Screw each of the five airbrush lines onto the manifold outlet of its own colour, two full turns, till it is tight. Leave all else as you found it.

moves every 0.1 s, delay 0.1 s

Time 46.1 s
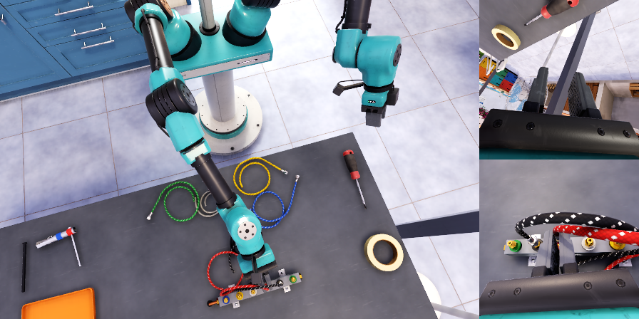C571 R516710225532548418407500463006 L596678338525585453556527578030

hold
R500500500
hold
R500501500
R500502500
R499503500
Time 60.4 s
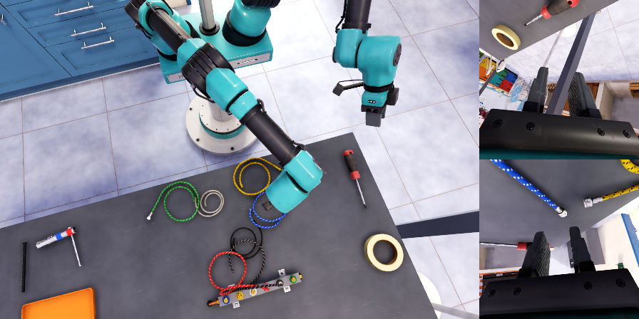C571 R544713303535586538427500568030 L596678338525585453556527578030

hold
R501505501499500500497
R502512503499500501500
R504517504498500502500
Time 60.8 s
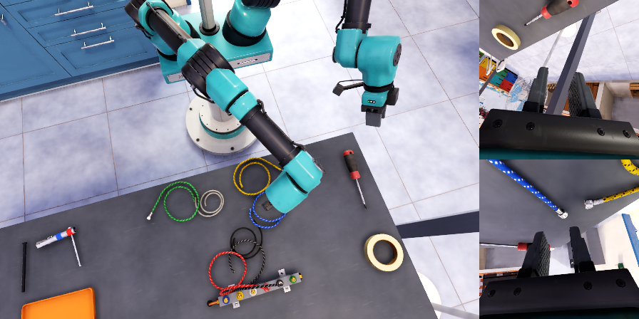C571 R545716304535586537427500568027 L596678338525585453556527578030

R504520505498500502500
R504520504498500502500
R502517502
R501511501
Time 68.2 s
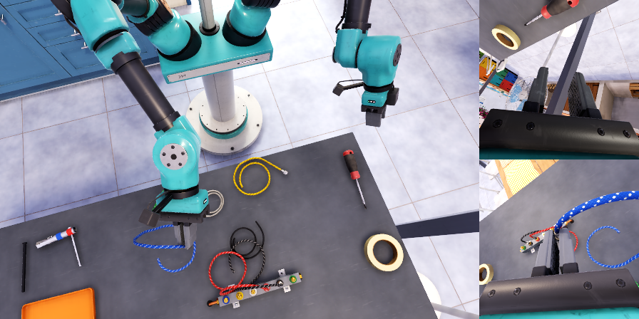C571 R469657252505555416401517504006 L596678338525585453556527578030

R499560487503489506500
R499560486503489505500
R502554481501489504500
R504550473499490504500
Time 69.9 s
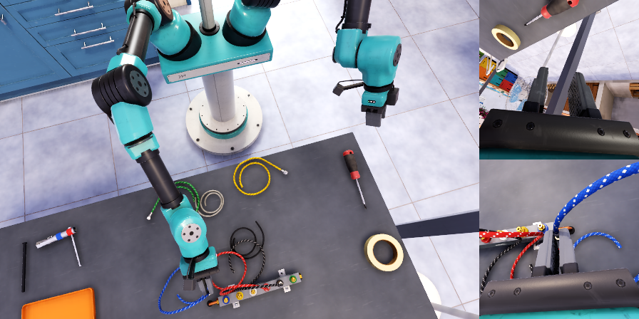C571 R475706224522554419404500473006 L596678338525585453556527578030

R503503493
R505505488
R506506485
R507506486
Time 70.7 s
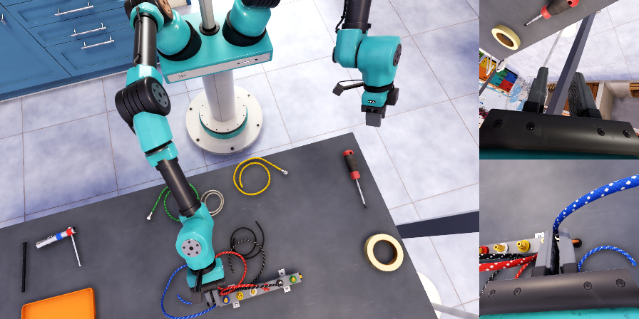C571 R480709216523554419404500473006 L596678338525585453556527578030

R513502503
R510501502
R507502502
hold
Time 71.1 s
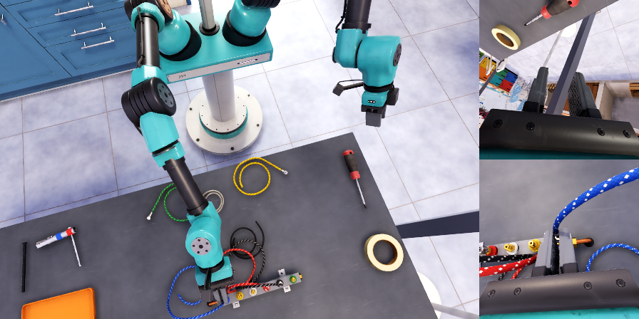C571 R485710217522554419404500474006 L596678338525585453556527578030

R501501500
hold
hold
R500501500
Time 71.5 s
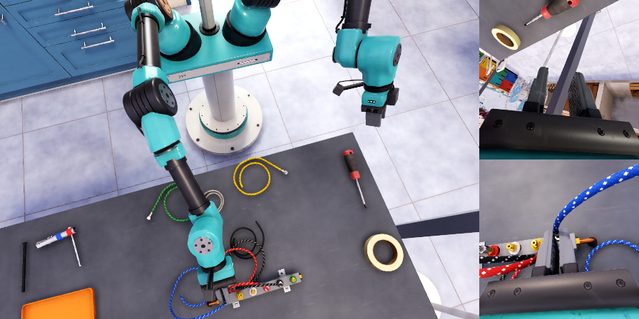C571 R486711217522554419404500474006 L596678338525585453556527578030

R500503500
R499504500
R500504500
R500504500
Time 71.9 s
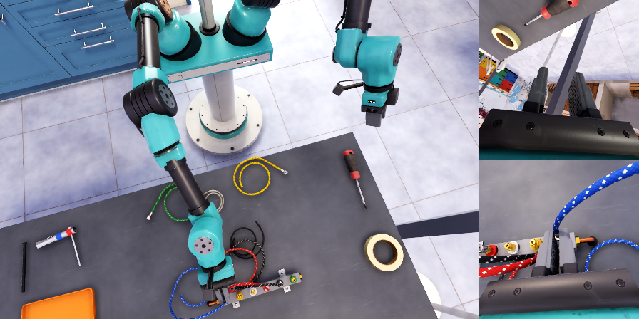C571 R486712217522554419404500474006 L596678338525585453556527578030

R500503500
R500503500501503500500
R500503500501507500500
hold
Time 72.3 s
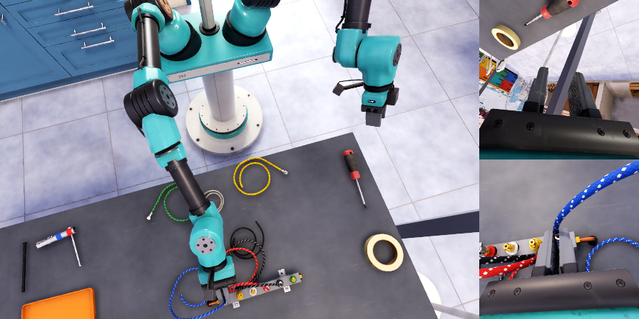C571 R486712217518554418402500479006 L596678338525585453556527578030

R500503500
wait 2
R500500500
R500498500
R500497500500501500500
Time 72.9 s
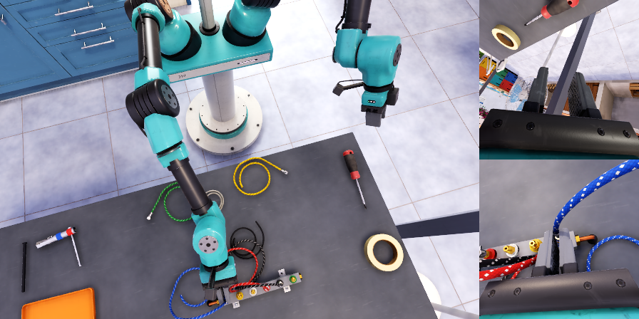C571 R486712217517554418402500479006 L596678338525585453556527578030

hold
hold
R500499500500505500500
R500500500500511500500
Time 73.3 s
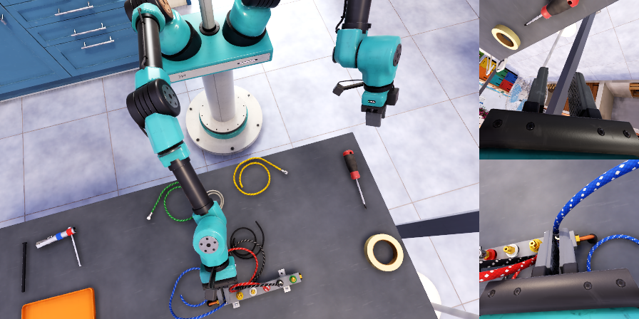C571 R486712217516554418402500481006 L596678338525585453556527578030

R501501500499518500500
R501501500500522500500
R501501500500519500500
R501501500500513500500
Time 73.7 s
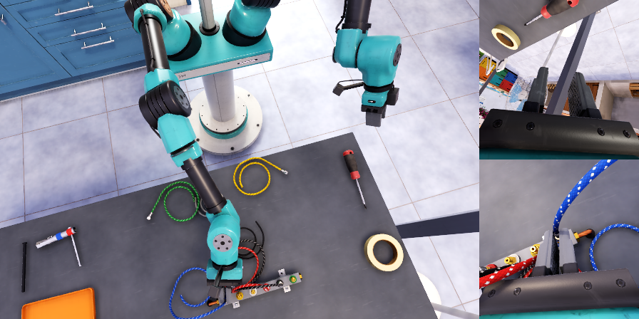C571 R486712217493554416400500509006 L596678338525585453556527578030

R501501500500507500500
hold
hold
R499501500
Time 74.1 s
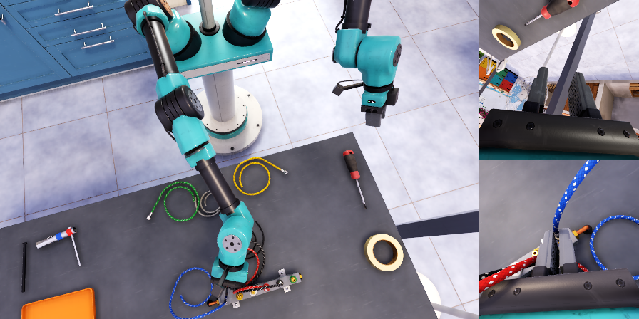C571 R486712217485554417402500518006 L596678338525585453556527578030

L500500500
R500501500500501500512
hold
L500500500
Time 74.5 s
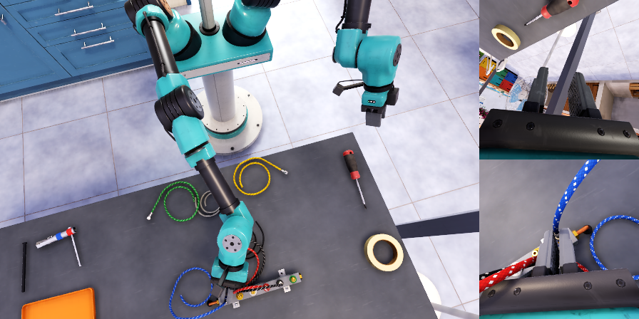C571 R487712217485554417402500519017 L596678338525585453556527578030

hold
R499499499498497500500
R499499498494492501500
R499499497492490501500
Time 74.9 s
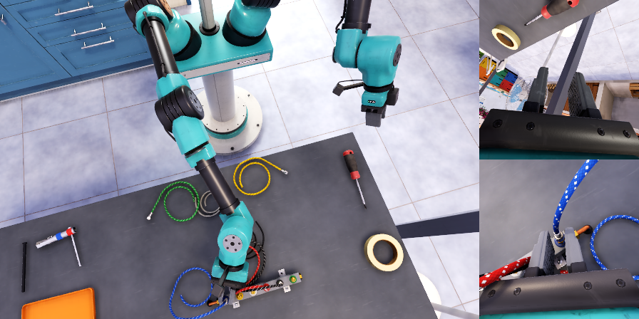C571 R486712217487552415401500515018 L596678338525585453556527578030

R500500498492490500500
R500499497492489500500
R500498497491488499500
R501498497491488499500
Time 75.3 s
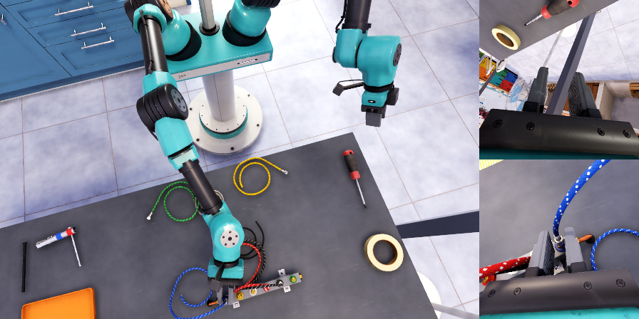C571 R486712216502539408400500498018 L596678338525585453556527578030

R501499498492490499500
R499500498494493499500
R494500498
R495500495500498500500
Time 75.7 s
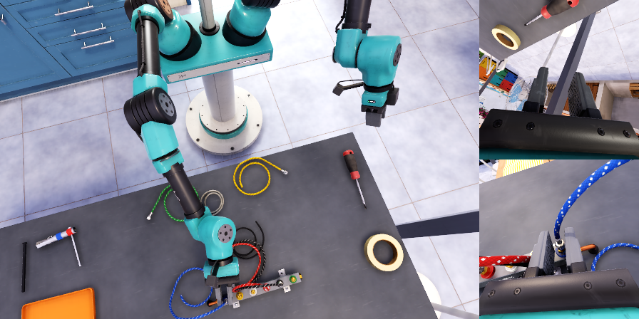C571 R486712215511531406401500488018 L596678338525585453556527578030

R497499488
R499499482
R499500480 L500500500
R502500485
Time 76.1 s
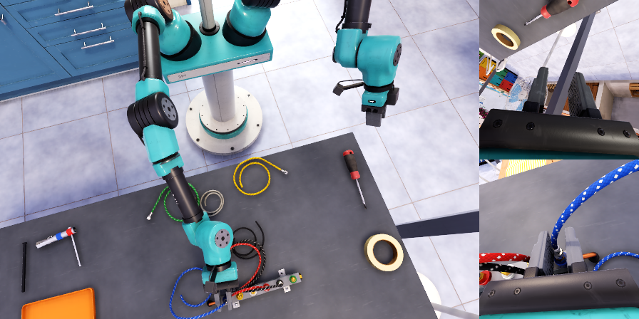C571 R486712209513532406401500486019 L596678338525585453556527578030

R508500494
R509500503
R506500512 L500500500
R501499517
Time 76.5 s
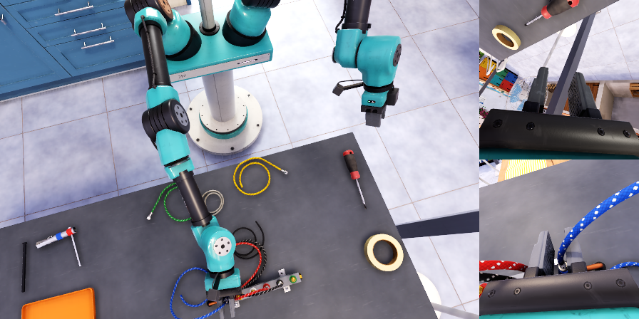C571 R488712209512531406401500487018 L596678338525585453556527578030

R500499519 L500500500
R497500515
R492500507
R490500497 L500500500
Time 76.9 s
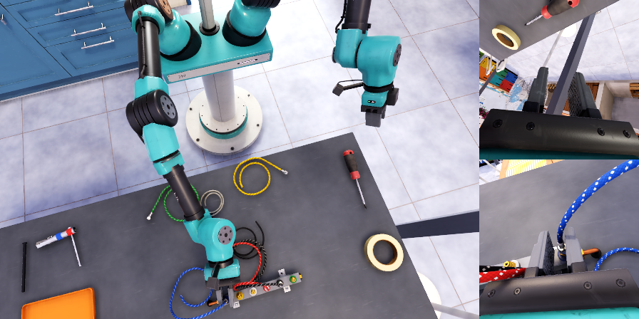C571 R487712215513531406401500487018 L596678338525585453556527578030

R495500488
R499500483 L500500500
R500501480
R503500485 L500500500
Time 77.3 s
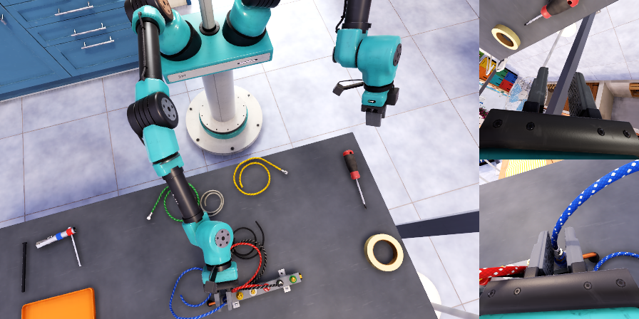C571 R486712209513532406401500486019 L596678338525585453556527578030

R508500494
R510500503
R506501512
R501500517 L500500500
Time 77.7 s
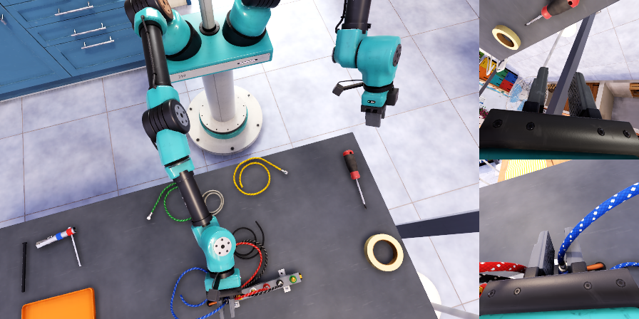C571 R488712209512531406401500487019 L596678338525585453556527578030

R500499519
R497500515
R492500508
R491500498
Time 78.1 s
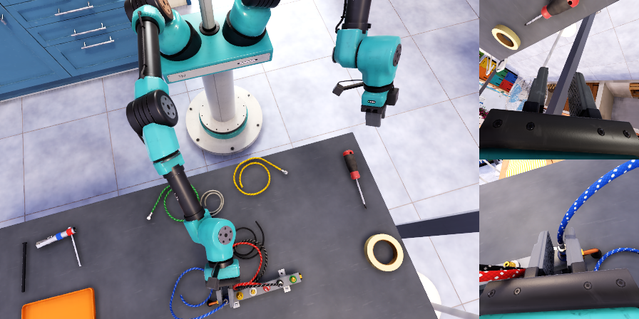C571 R487712215512531406401500487018 L596678338525585453556527578030

R495500488 L500500500
R499500482
R500501480
R503500485 L500500500
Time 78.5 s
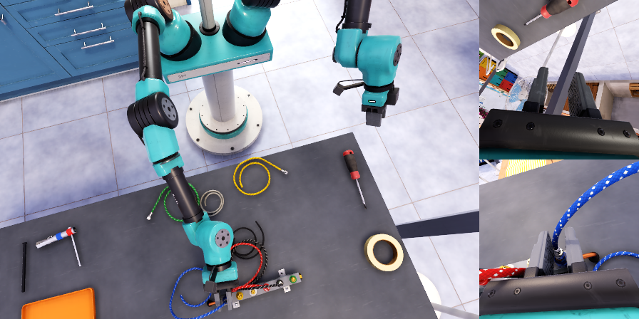C571 R486712210513532406401500486019 L596678338525585453556527578030

R508501493
R510501503
R507500512 L500500500
R501499516
